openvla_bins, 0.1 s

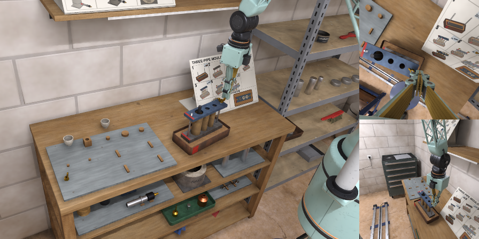R 212 -115 1441, -12 80 59, 55 -44 71, 0. Camera 947, 11 -80 -59

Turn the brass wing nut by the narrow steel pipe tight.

128 132 124 128 128 128 0
